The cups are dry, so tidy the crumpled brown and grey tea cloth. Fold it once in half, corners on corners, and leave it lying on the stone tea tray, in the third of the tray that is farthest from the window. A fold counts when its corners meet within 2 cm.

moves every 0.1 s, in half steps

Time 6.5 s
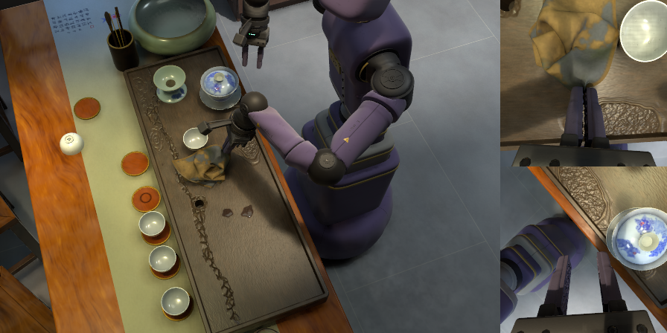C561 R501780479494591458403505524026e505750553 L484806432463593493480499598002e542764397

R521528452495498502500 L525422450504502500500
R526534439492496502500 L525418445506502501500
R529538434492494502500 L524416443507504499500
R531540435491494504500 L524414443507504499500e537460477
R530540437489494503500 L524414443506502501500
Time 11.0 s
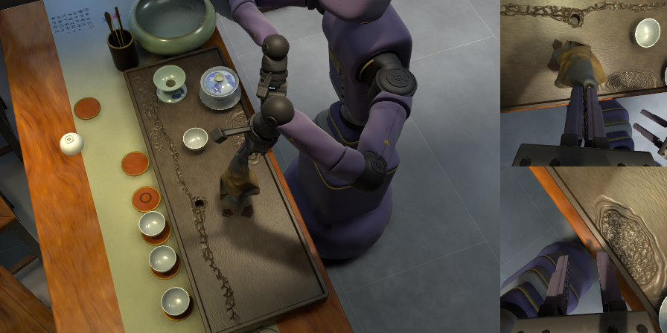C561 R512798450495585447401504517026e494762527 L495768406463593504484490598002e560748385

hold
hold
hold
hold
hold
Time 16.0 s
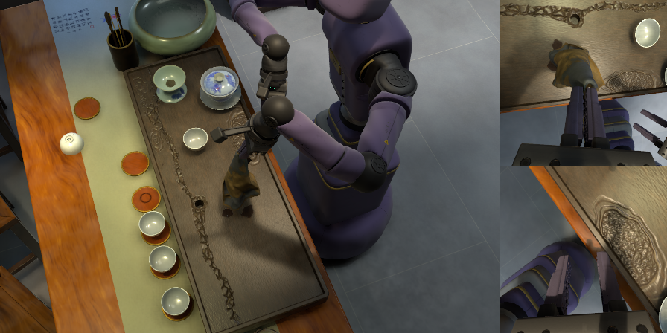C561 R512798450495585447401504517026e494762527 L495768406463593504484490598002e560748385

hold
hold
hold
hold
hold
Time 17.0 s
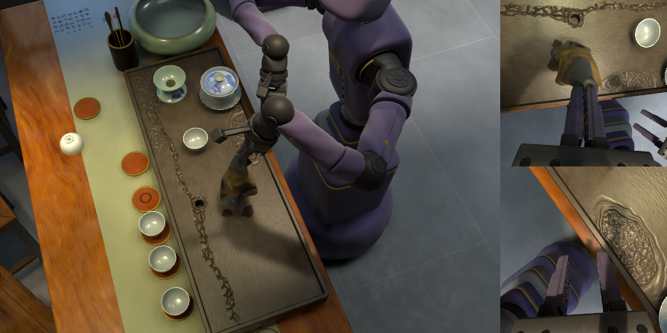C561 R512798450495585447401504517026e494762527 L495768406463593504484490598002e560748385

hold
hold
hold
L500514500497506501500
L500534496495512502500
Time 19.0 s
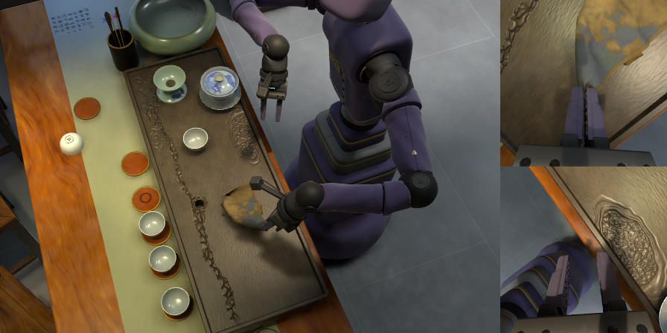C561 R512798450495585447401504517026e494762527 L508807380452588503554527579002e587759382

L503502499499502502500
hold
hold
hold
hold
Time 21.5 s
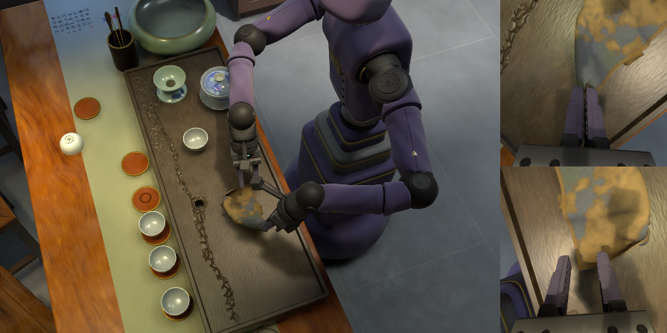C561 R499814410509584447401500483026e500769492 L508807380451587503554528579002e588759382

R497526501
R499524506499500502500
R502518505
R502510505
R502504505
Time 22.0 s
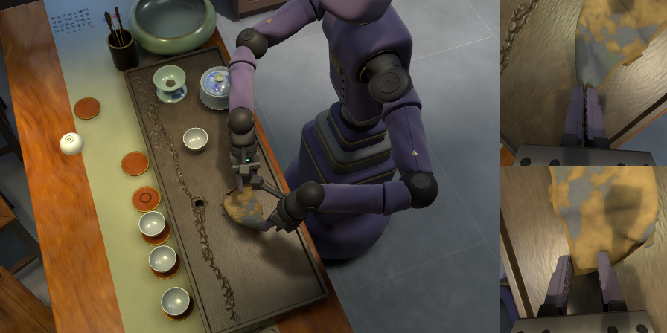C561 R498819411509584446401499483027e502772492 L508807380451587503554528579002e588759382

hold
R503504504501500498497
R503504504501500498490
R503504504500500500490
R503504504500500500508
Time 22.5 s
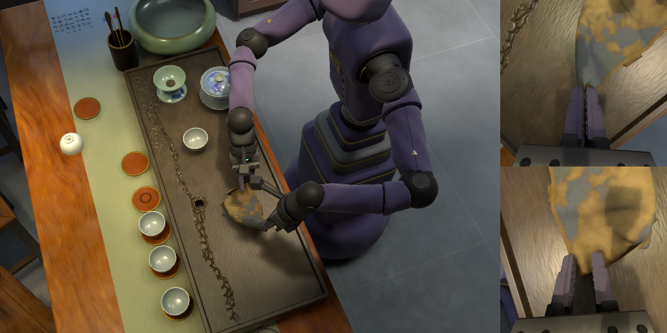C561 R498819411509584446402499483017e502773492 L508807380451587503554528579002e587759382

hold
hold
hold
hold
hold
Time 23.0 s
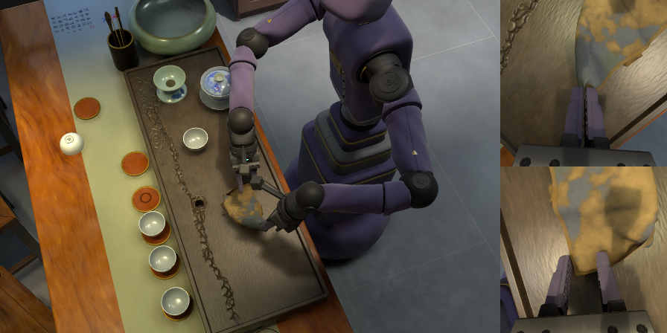C561 R498819411509584446402499483025e502773492 L508807380451587503554528579002e587759382

hold
hold
R503504504503500499490
R503504504503500499490
R503504504500500500490
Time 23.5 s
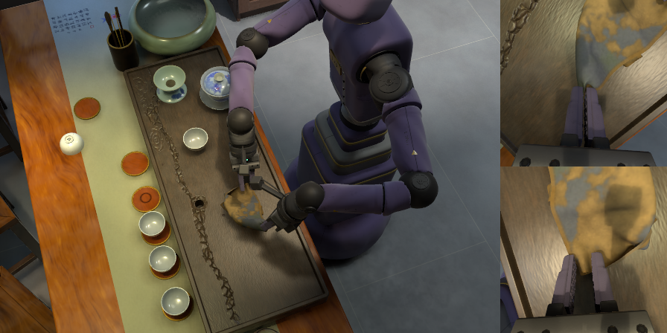C561 R498819411509584446402499483016e502772492 L508807380451587503554528579002e587759382

R504504505500500500492
R504504505501500498492
R504504505501500498492
hold
R504504502501502498495
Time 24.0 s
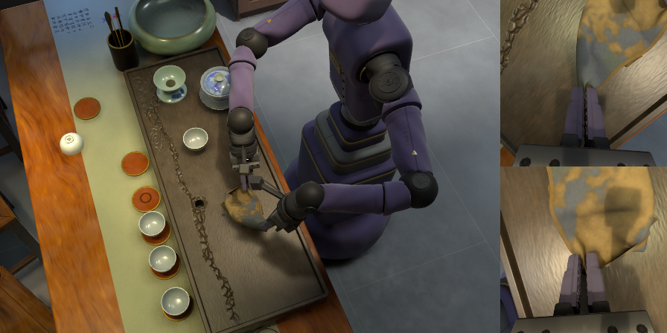C561 R498819411509584446402499483006e501773492 L508807380451587503554528579002e587759382

hold
hold
R504504505
hold
R505502503 L504496502498502499500
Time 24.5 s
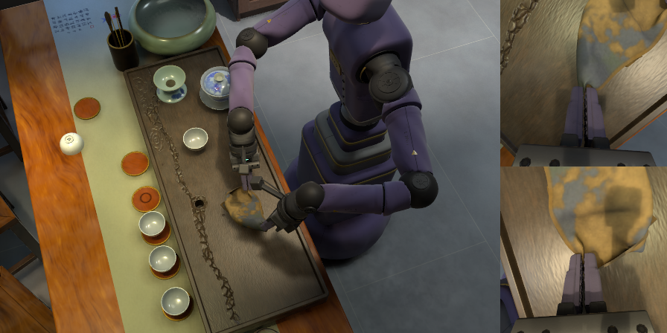C561 R498819411509584446401499483002e502773492 L508807380451587503554528579002e587759382

R508492502500500500500 L509490500496504498500
R513476500499498502500 L517482498496508498500
R521452500496498503500e492474502 L532470492495514497500
R528432499494500503500e489464503 L543460487491520495500
R534422496492500502500 L551454486489524494500
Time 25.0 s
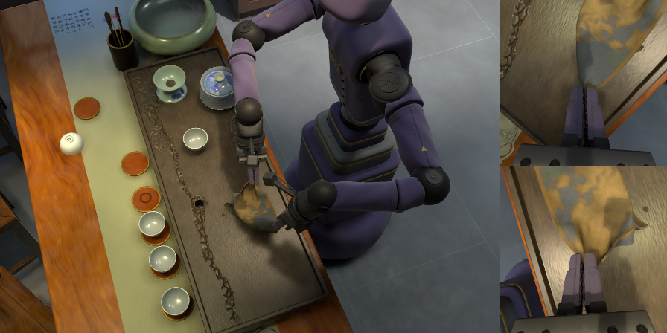C561 R503807410507582443402496483002e499767493 L516799377455589503565531570002e593756382

R538420493492500502500 L554452484489526494500
R545424493491500504500 L555450482489526494500
R552430492491498504500 L556450480488524496500
R560436489492498502500 L559452480489522494500
R566442488495500502500 L559452480491520495500
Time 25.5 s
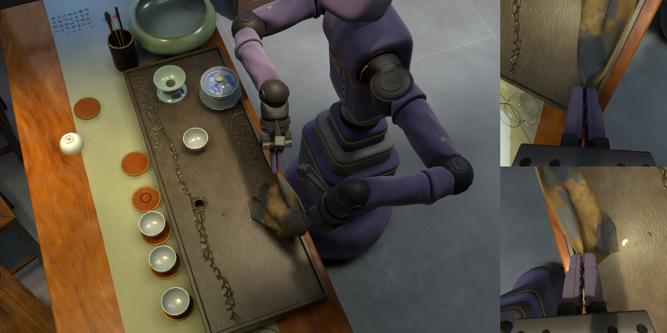C561 R517788407504578437402492483002e499758491 L532786372460591504580533550002e604751386

R566446488495500502500 L554454479493518496500e519498508
R560452489494498503500 L550460484493516496500e513504505
R545464493 L538470489493512496500
R527478496497500501500 L524480493496508498500
R512488499 L511490497498504499500
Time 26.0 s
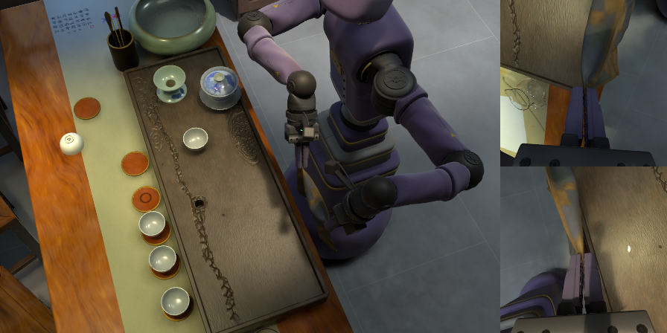C561 R529778404503576435402490483002e503751485 L542778367462592504586533539002e609750388

L504496502
hold
R503500504
hold
hold
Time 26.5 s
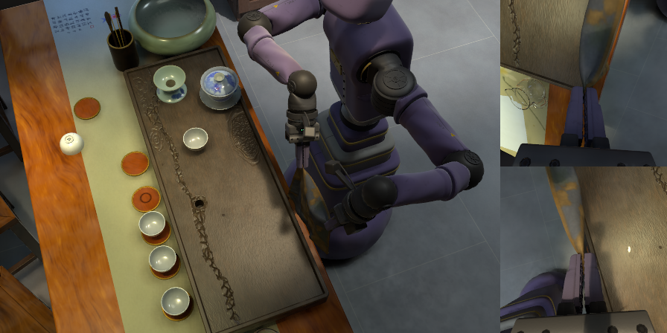C561 R529778404503576435402490483002e503751485 L542778367462593504586533538002e609750388

hold
hold
hold
hold
hold
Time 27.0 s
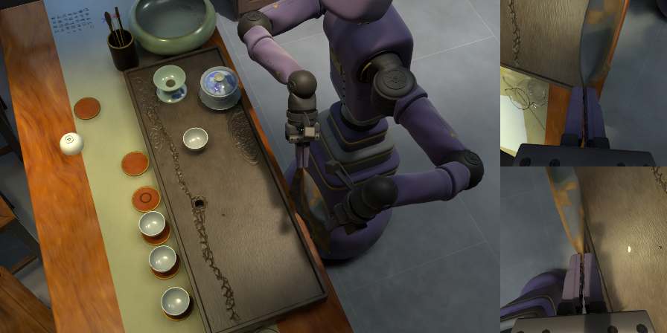C561 R529778404503576435402490483002e503751485 L542778367462593504586533538002e609750388

hold
hold
hold
hold
hold
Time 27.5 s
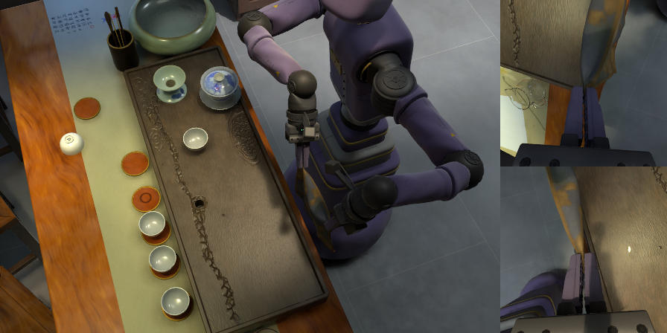C561 R529778404503576435402490483002e503751485 L542778367462593504586533538002e609750388

hold
hold
hold
hold
hold
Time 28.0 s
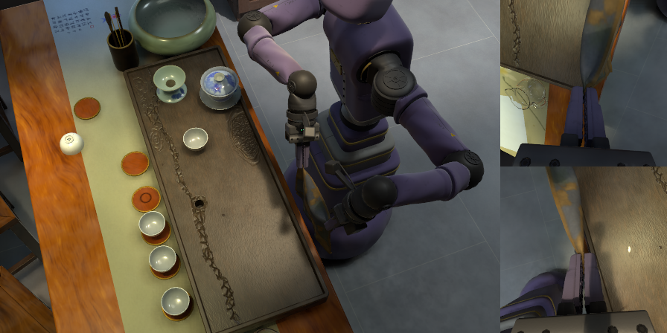C561 R529778404503576435402490483002e503751485 L542778367462593504586533538002e609750388

hold
hold
hold
hold
hold
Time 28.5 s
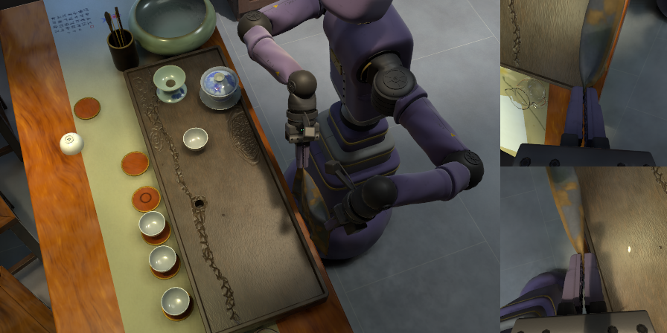C561 R529778404503576435402490483002e503751485 L542778367462593504586533538002e609750388

hold
hold
hold
R501500503 L501500503
R501508503 L502508501
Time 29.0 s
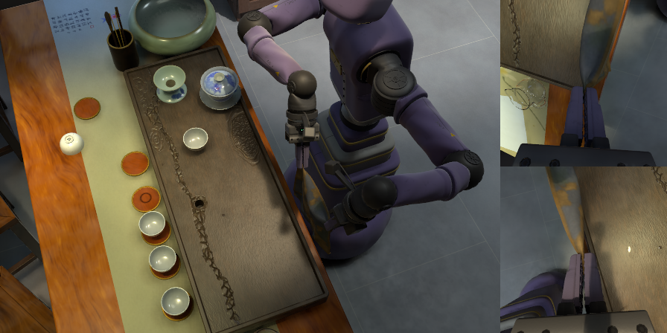C561 R529778404503576435402490483002e503751485 L542778367462593504586533538002e609750388

R501522503 L500520500
R500540500 L498538499
R495552497499500502500 L496552495
R481552492496502503500e500526500 L485552490498500504500
R469546486495506504500 L472544485496500507500
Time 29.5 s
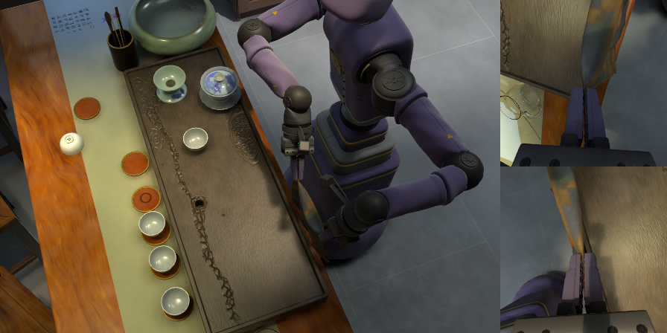C561 R526791402502575433402488485002e503757485 L539791365461592504586535538002e609751388

R457534479493508508500 L457536479494500511500
R445526475491510509500 L446526473492498514500
R442524473491512509500 L441522470493498517500
R440520472490512510500 L439520469493498517500
R440520472490510510500 L441520470492498514500
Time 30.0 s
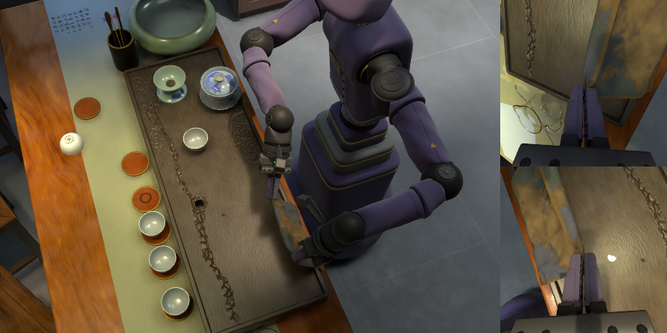C561 R510799393490569428402480495002e504763483 L524799356450586499580547537002e599754384

R439520474493510510500 L439520474492498514500
R438520476493510510500 L436518475492498514500
R438518476491508509500 L438518476493498512500
R439518478493508508500 L440518477496498512500
R446514482494508506500 L445516479494498511500
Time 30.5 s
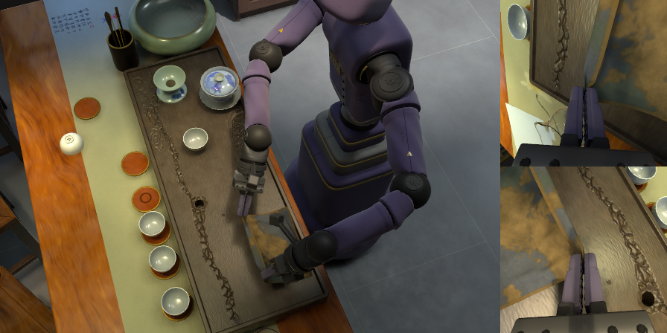C561 R493805385480563425404473504002e510767477 L506805348441580494574557535002e584759381

R461508488494506506500 L459510487495498509500
R478504495495504504500 L476504494
R492500502 L489500499498500504500
hold
hold
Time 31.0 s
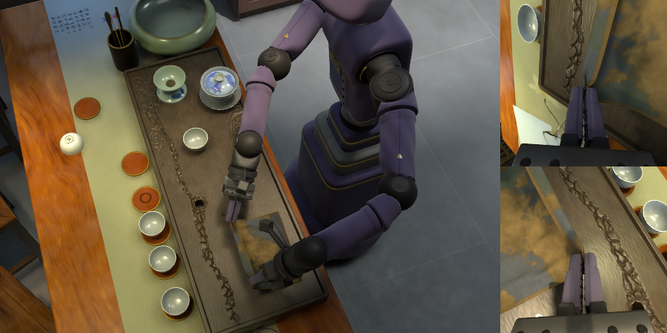C561 R488807383477561424404471506002e515769473 L501807346438578492572561535002e578761382

L502496505
hold
hold
R506496510
R508496511 L502496505
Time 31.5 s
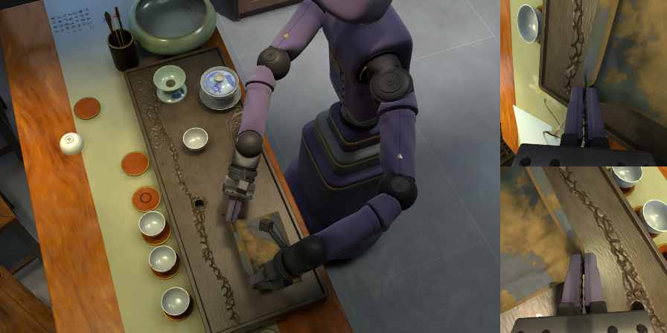C561 R488807383476561424404471506002e515768473 L501807346438578493572561535002e578761382

R506496510
hold
hold
R517494511503500499500 L511494506
R529492514504500497500 L521492507499500497500
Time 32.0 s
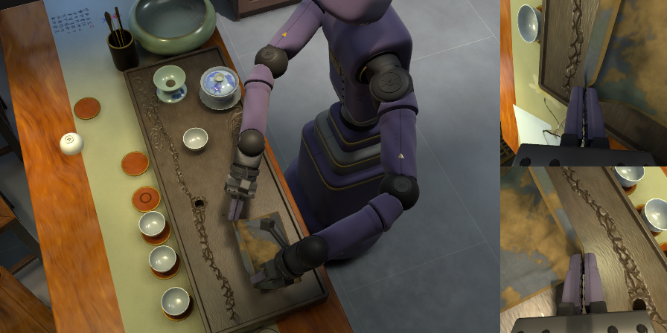C561 R490806384477562425404472506002e514768474 L503806346438578492572560535002e578761382

R545490518506498497500 L534490509498500495500
R559490521509496496500 L545490513498502495500
R565498522513496493500 L555496516497502494500
R565508522515494492500e502492496 L558506518498502492500
R562516520515494494500e506496494 L556516519499502493500
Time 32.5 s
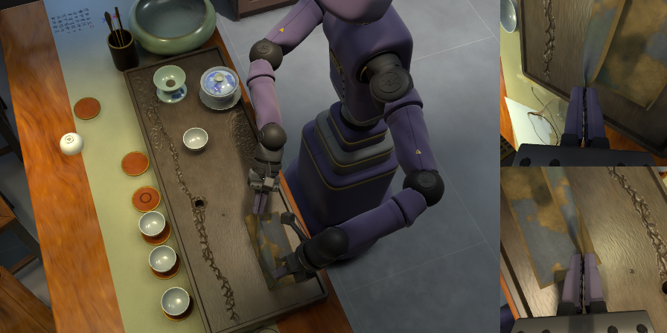C561 R505806388482571431403476500002e510766477 L516806350443582491576557532002e590757382

R556524519513496493500e508504493 L552524517499500493500
R548530517513496493500 L545528513499500493500
R539532517510496494500 L538532514498502495500
R531530514506498497500 L530532512497502496500
R524524511504498497500 L523528508
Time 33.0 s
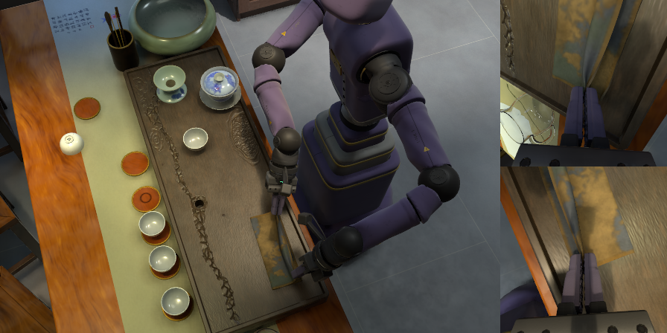C561 R516815392488577438402481495002e512769476 L526815353447584491579553531002e598755384

R515516506 L515520506
R508510507 L509512505
hold
hold
R503498504502500501500
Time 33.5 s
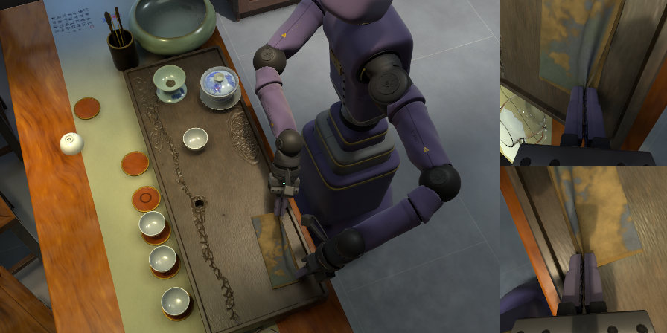C561 R517817392489578438402481495002e512771476 L528818353447584491579553531002e598756384

hold
hold
L503498504
hold
R498498504
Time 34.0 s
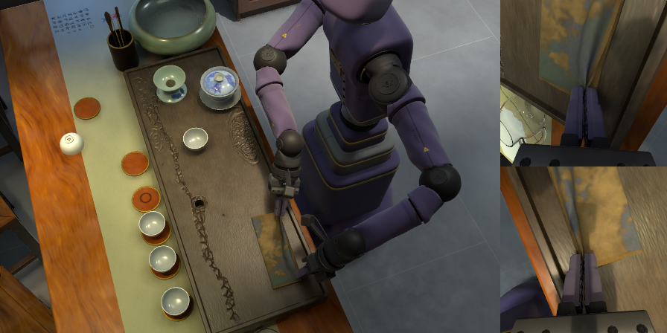C561 R517817392488578438402481494002e513771476 L528818353447584491579553531002e598755384

hold
hold
hold
R501498503500500500515 L501498503500500500514
R501498503500500500513 L501498503500500500513
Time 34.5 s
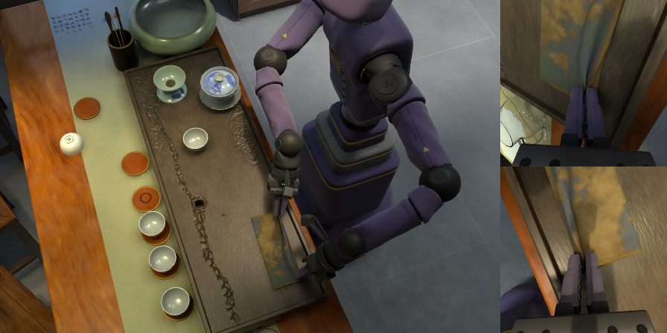C561 R517817392488578439402481494005e513771476 L528818353447584491579553531002e598756384

hold
hold
hold
hold
R503496506 L503494504
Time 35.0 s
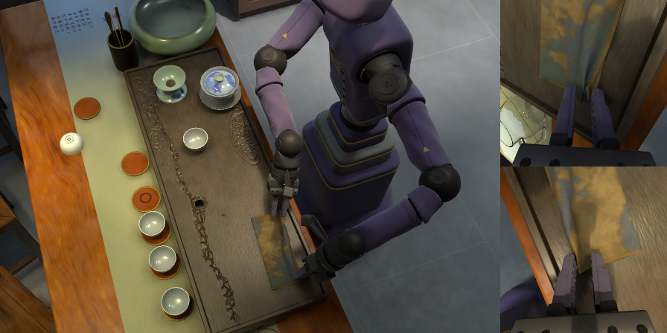C561 R517817392488578439402481494015e513771476 L528818353447584491579553531015e598756384

R503490511 L505488503
R502482517 L510480503
R505474525 L515472501501500498500
R504464539500504496540 L524462497502500496540
R503458554505508491540 L530454491503498495540
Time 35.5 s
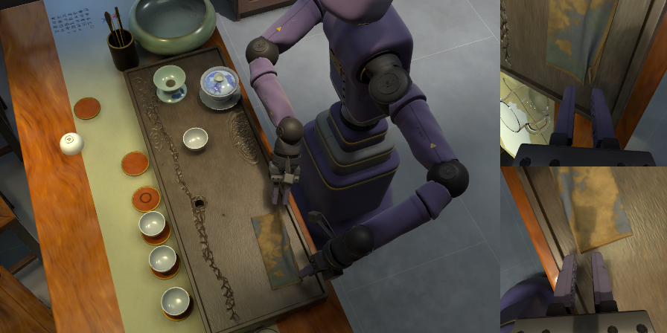C561 R517810399489579439401483497018e508768481 L532810352449585491580551532015e602753385

R502454567508512486540 L535450485502498492540
R503452579510516482540e464474549 L540448481503498490540
R504450582510516482529e467470548 L541446479506498489538e504504500
R503452579510516482500e473474549 L541446479506498489500
R501460569510514485500e480478541 L535456482505498491500
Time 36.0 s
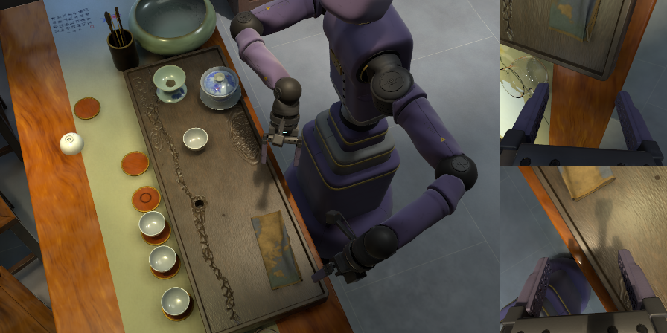C561 R517797419493584447401498510068e498761494 L543796346457590494583542536068e606751387

R503470549508510489500 L523470487503500495500
R503482529 L513482493502500496500
R502492513502502496500
R502498505
hold
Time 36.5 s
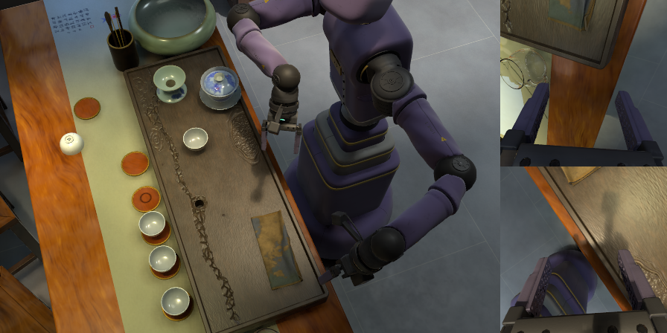C561 R518794425495586450401502514068e496759499 L545793344459591496584540536068e605751386

hold
hold
hold
R502500501
hold
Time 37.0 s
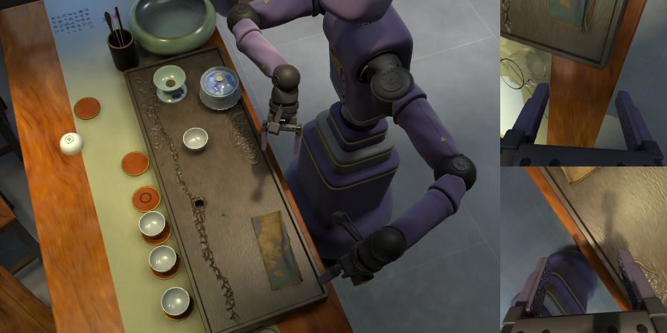C561 R518794424495586450401502514068e496759499 L545793344459591496584540536068e605751386

hold
hold
hold
hold
hold
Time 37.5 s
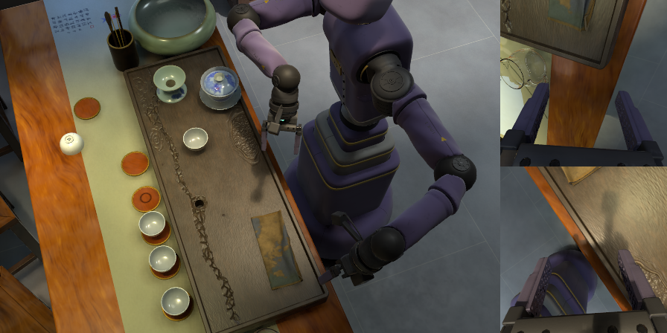C561 R518794424495586450401502514068e496759499 L545793344459591496584540536068e605751386

hold
hold
hold
hold
hold
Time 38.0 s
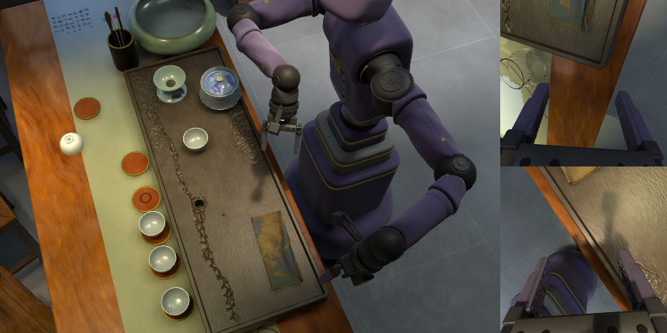C561 R518794424495586450401502514068e496759499 L545793344459591496584540536068e605751386

hold
hold
hold
hold
hold
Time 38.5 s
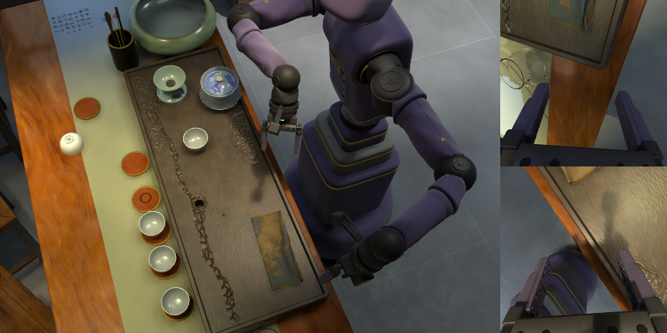C561 R518794424495586450401502514068e496759499 L545793344459591496584540536068e605751386

done
